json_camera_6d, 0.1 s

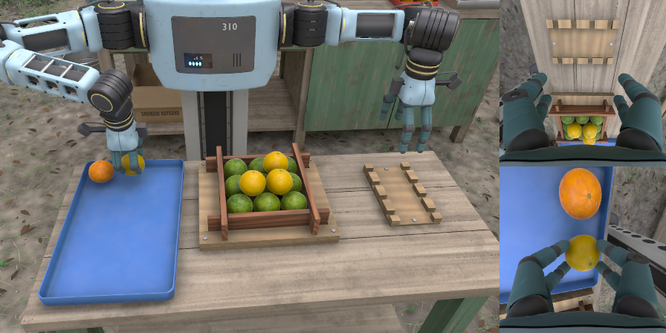R -283 -14 967, -5 60 80, -8 -80 60, 35, tips 19 -25 130, 19 26 131, -19 27 130, -19 -26 131. L 324 -78 867, -3 76 65, 10 65 -75, 100, tips 19 58 131, 19 -58 131, -19 -58 131, -19 58 131. Base. Camera 692, 3 -76 -65
{"right": {"position": [-0.283, -0.014, 0.967], "rotation": [-0.995, 0.036, -0.092, -0.084, -0.798, 0.597], "gripper": 0.035, "thumb": [0.019, -0.025, 0.130], "index": [0.019, 0.026, 0.131], "middle": [-0.019, 0.027, 0.130], "ring": [-0.019, -0.026, 0.131]}, "left": {"position": [0.324, -0.078, 0.867], "rotation": [0.995, -0.044, 0.095, 0.101, 0.650, -0.754], "gripper": 0.100, "thumb": [0.019, 0.058, 0.131], "index": [0.019, -0.058, 0.131], "middle": [-0.019, -0.058, 0.131], "ring": [-0.019, 0.058, 0.131]}, "base": [0.000, 0.000, 0.000]}

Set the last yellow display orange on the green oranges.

{"right": {"position": [-0.256, -0.049, 0.933], "rotation": [-0.995, 0.041, -0.094, -0.090, -0.788, 0.609], "gripper": 0.020, "thumb": [0.019, -0.018, 0.128], "index": [0.019, 0.014, 0.128], "middle": [-0.019, 0.015, 0.127], "ring": [-0.019, -0.015, 0.128]}, "left": {"position": [0.324, -0.078, 0.867], "rotation": [0.994, -0.043, 0.096, 0.101, 0.649, -0.754], "gripper": 0.099, "thumb": [0.019, 0.057, 0.131], "index": [0.019, -0.058, 0.131], "middle": [-0.019, -0.058, 0.131], "ring": [-0.019, 0.058, 0.131]}, "base": [0.000, 0.000, 0.000]}
